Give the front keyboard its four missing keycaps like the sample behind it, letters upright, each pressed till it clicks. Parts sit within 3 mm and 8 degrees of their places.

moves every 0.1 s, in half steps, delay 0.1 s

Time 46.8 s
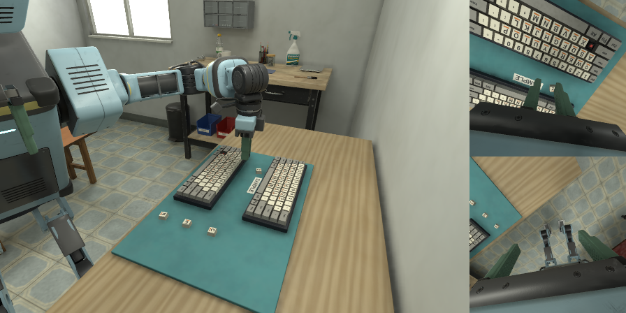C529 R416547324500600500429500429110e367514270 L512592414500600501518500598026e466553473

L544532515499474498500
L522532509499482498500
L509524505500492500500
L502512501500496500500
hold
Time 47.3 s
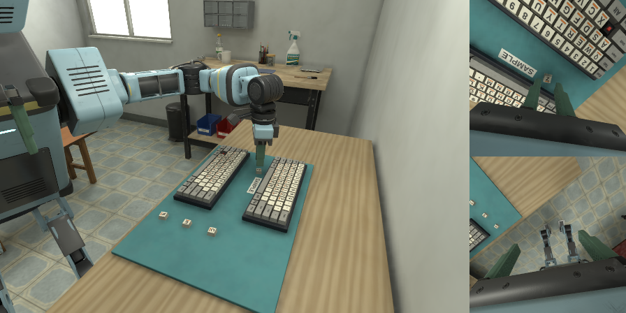C529 R416547324500600500429500429110e367514270 L521599417500600500500500600026e467552472

L500500500
hold
L500504500
L500518500500502500500
L500530500
L500532500
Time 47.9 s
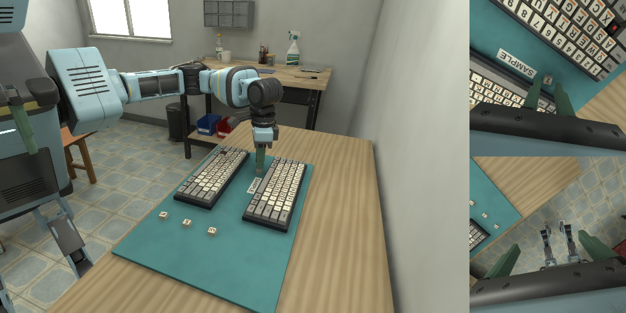C529 R416547324500600500429500429110e367514270 L521602417500600500501500600026e467552472

L500526500
L500518500
L500510500
hold
hold
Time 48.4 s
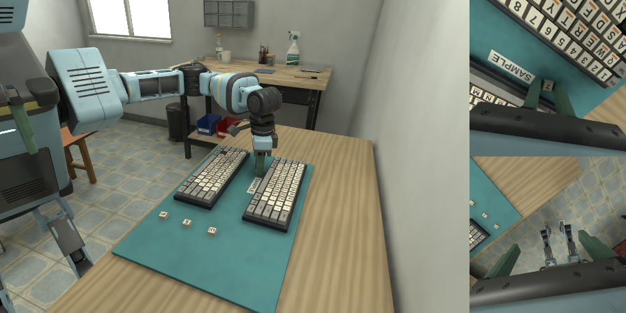C529 R416547324500600500429500429110e367514270 L521607417500600500501500600026e467552472

hold
L500500500500500500474
hold
hold
hold
hold
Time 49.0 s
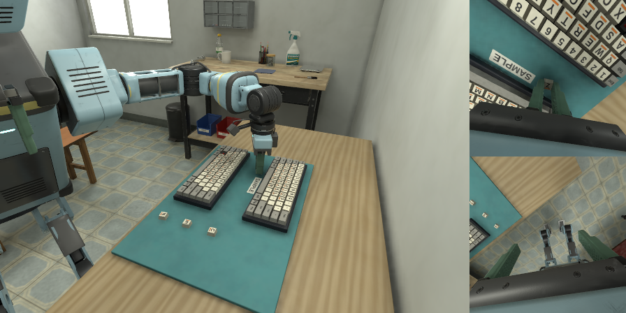C529 R416547324500600500429500429110e367514270 L521607417500600500501500600015e467552472

hold
L500500500
L500490500
L500474500
L498462499
L498468499500498500500
L500476500500490500500
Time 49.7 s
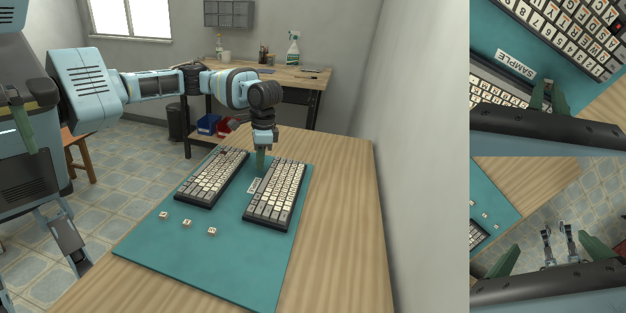C529 R416547324500600500429500429110e367514270 L521602417500600500501500600015e467552472

L499476502502474501500
L497472503500456500500
L488472507500440500500
L480474513500428500500
L474480517500424500500e484508518
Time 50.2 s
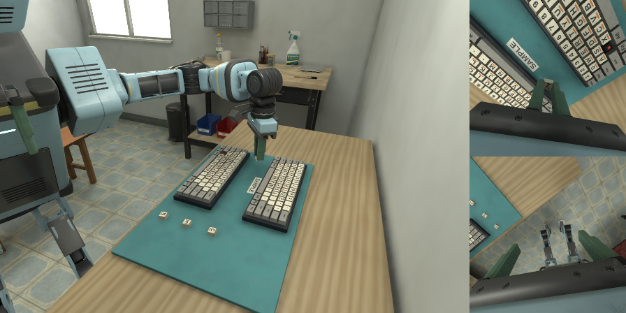C529 R416547324500600500429500429110e367514270 L520594418500600500469500595015e467552472

L472488519500424500500e482508520
L469492520500422500500
L469494520500422500500
L469496520499422502500
L469498520499422502500
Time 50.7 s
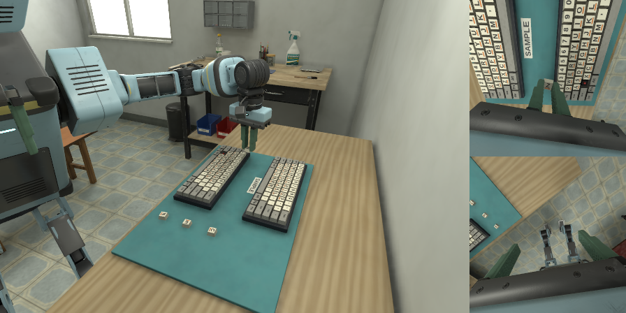C529 R416547324500600500429500429110e367514270 L512591423501600500413501550015e461556477

L469500520500424500500
L467500520500424500500
L467502520500422500500e474514517
L469502522500422500500e471502521
L469506520500424500500e469496522
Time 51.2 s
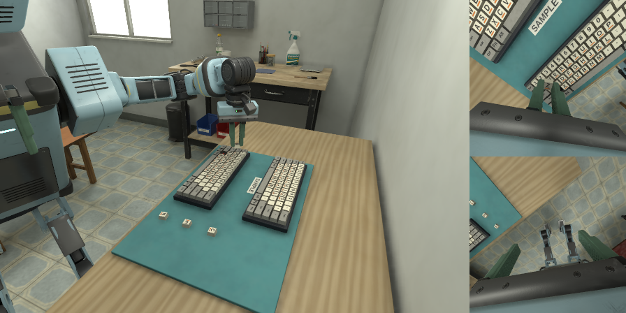C529 R416547324500600500429500429110e367514270 L503591428501600500402501478015e454562482

L470508518500424500500e469490522
L472510517499426502500e469486522
L477514516499430502500e469496520
L484514512500442500500e478504512
L489516509500454500500e486504506
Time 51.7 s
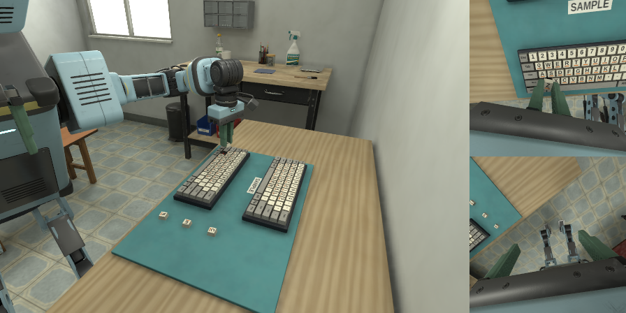C529 R416547324500600500429500429110e367514270 L495593433500600500440500420015e446560488

L494514505500470500500
L498510501500484500500
L500504500500492500500
hold
L500500500
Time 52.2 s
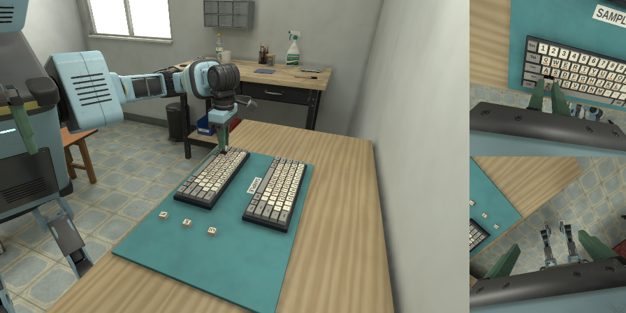C529 R416547324500600500429500429110e367514270 L493596434500600500463500407015e443561489

hold
L500502500
L499510498500502500500
L499518498
L499518498
L500514500
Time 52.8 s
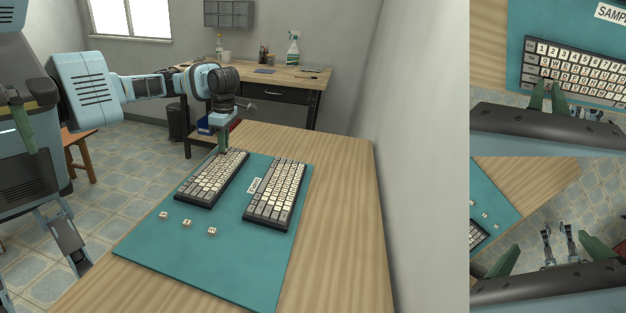C529 R416547324500600500429500429110e367514270 L493599434500600500462500408015e443561489

L500510500
L500506500
hold
hold
L500500500500502500510
L500500500500502500508
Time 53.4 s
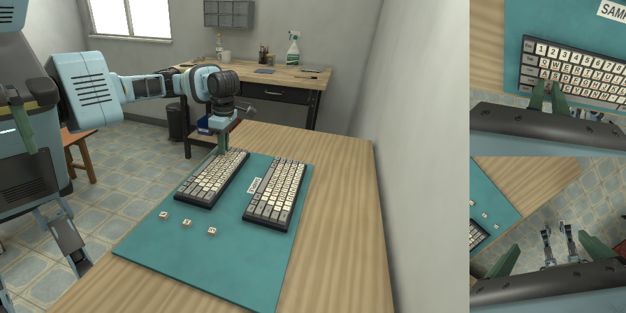C529 R416547324500600500429500429110e367514270 L493601434500600500462500408015e442561490

hold
hold
hold
L500492500
L500486500
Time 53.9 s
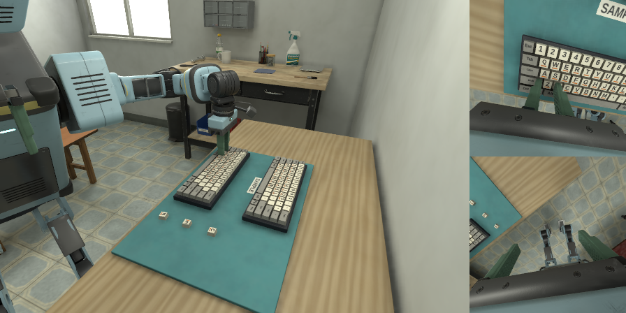C529 R416547324500600500429500429110e367514270 L493601434500600500461500408023e442561490

L500490500
hold
hold
L502502499500500500477
L502504499
L501508498
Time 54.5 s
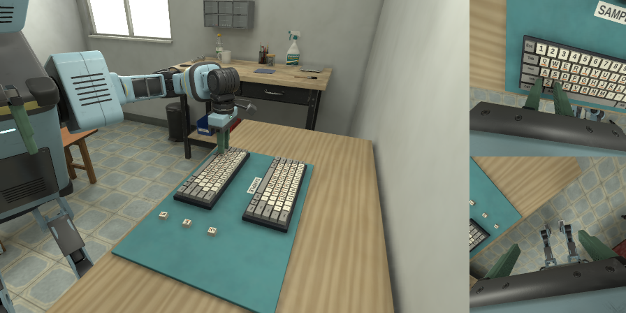C529 R416547324500600500429500429110e367514270 L493599434500600500461500408016e443561489

L500512500
L500516500
L500518500
L500522500
L500524500
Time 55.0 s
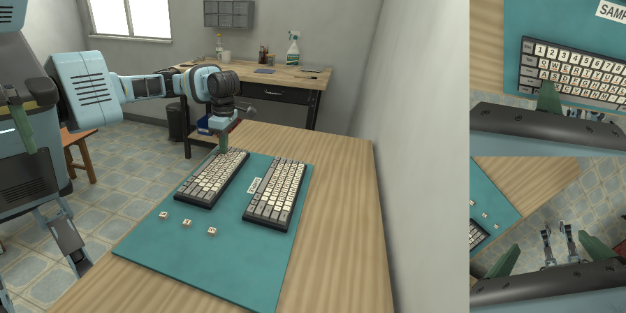C529 R415547324500600500429500429110e367514270 L493601434500600500461500408000e443561489

hold
L500518500
L500496500
L500470500
L500450500e509490496
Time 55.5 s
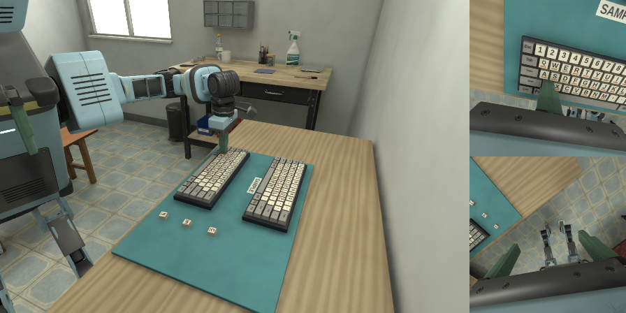C529 R416547324500600500429500429110e367514270 L493600434500600500461500408000e443561489

L498452499e509480498
L498472499
hold
hold
hold
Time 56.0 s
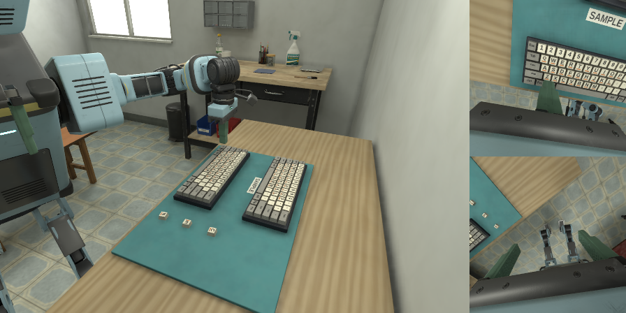C529 R416547324500600500429500429110e367514270 L493592434500600500461500408000e444559489

L495480503500500500540e497492503
L488458505500500500540e499482502
L480438505500500500540e499478504
L476426505500500500540e501478502
Re500498500 L479432506500500500540e502476501
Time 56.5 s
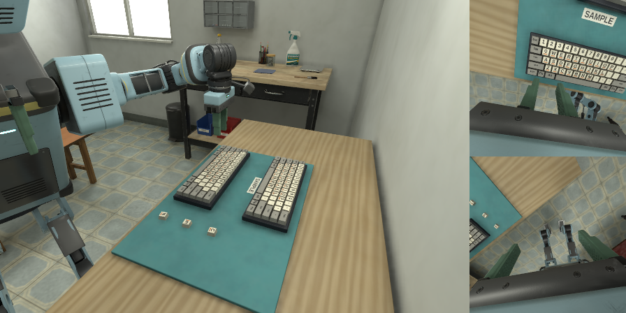C529 R416547324500600500429500429110e367514270 L490581435500600500461500408039e444556489

Re502502501 L484444506500500500540e497470503
L488462505500500500540e493470504
L491474502500500500535e495478503
Le498488501
L500496500
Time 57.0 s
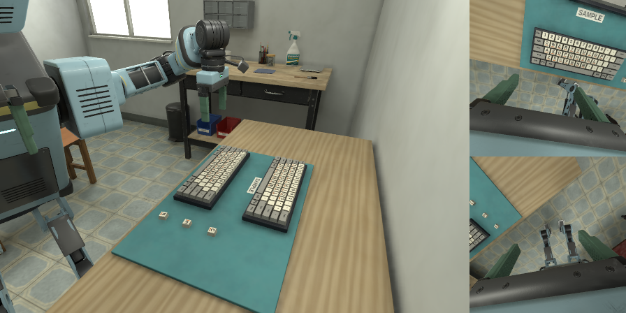C529 R416547324500600500429500429110e367514270 L486569436501600500461500408110e443549490

hold
hold
hold
hold
hold
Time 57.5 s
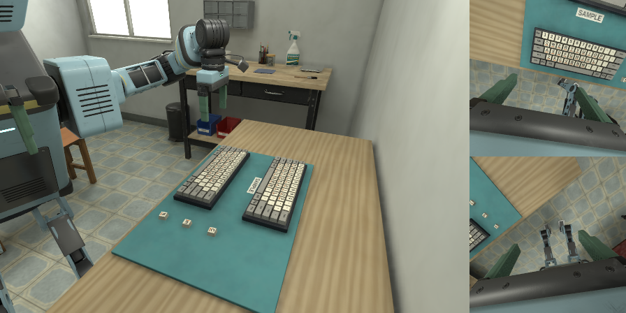C529 R416547324500600500429500429110e367514270 L486569436501600500461500408110e443548490

hold
hold
hold
hold
hold
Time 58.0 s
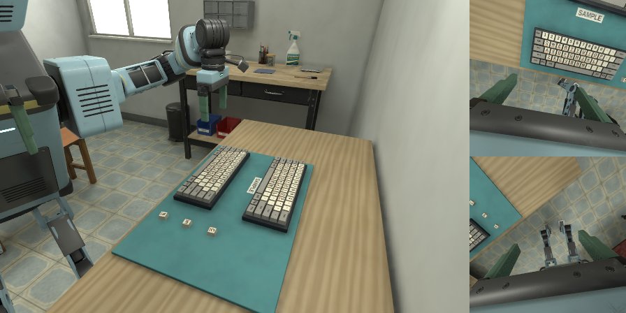C529 R416547324500600500429500429110e367514270 L486569436501600500461500408110e443548490

done
